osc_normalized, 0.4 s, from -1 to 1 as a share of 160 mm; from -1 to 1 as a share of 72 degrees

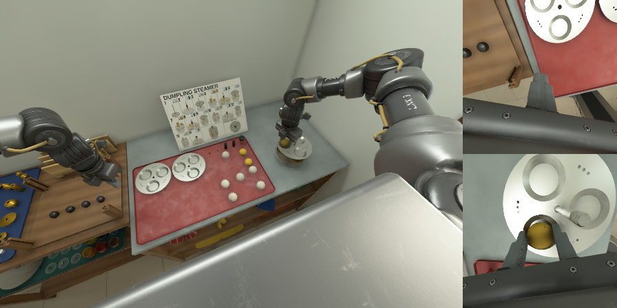R 505 -472 123, 5 -20 -98, -97 -25 0, 40. L 521 267 187, 0 0 -100, -50 -87 0, 0. Base. Head -22 54. Camera 119 -28 746, 54 -22 -81, -37 -93 0

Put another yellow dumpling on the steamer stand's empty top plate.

[-0.003, -0.001, -0.011, 0.000, 0.000, 0.000, 0.38, 0.000, 0.000, 0.000, 0.000, 0.000, 0.000, 0.99, 0.000, 0.000, 0.000, 0.000, 0.000]
